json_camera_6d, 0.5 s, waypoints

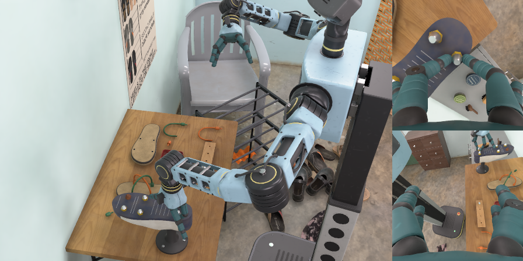R 125 -252 1674, -1 95 -30, -97 6 22, 112, tips 19 -66 131, 19 66 131, -19 66 131, -19 -66 131. L -70 262 1449, 0 75 66, 58 54 -61, 13, tips 19 14 133, 19 -16 132, -19 -95 113, -19 92 115. Base. Camera 1341, 0 -75 -66
{"right": {"position": [0.125, -0.252, 1.674], "rotation": [-0.230, -0.298, -0.926, -0.973, 0.058, 0.223], "gripper": 0.112, "thumb": [0.019, -0.066, 0.131], "index": [0.019, 0.066, 0.131], "middle": [-0.019, 0.066, 0.131], "ring": [-0.019, -0.066, 0.131]}, "left": {"position": [-0.070, 0.262, 1.449], "rotation": [0.818, -0.381, 0.431, 0.575, 0.543, -0.612], "gripper": 0.013, "thumb": [0.019, 0.014, 0.133], "index": [0.019, -0.016, 0.132], "middle": [-0.019, -0.095, 0.113], "ring": [-0.019, 0.092, 0.115]}, "base": [0.000, 0.000, 0.000]}

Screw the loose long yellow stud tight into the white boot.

{"right": {"position": [0.124, -0.251, 1.674], "rotation": [-0.231, -0.298, -0.926, -0.973, 0.059, 0.224], "gripper": 0.112, "thumb": [0.019, -0.066, 0.131], "index": [0.019, 0.066, 0.131], "middle": [-0.019, 0.066, 0.131], "ring": [-0.019, -0.066, 0.131]}, "left": {"position": [-0.074, 0.254, 1.459], "rotation": [0.999, 0.026, -0.029, -0.039, 0.662, -0.749], "gripper": 0.000, "thumb": [0.019, 0.005, 0.130], "index": [0.019, -0.008, 0.130], "middle": [-0.019, -0.095, 0.112], "ring": [-0.019, 0.091, 0.115]}, "base": [0.000, 0.000, 0.000]}
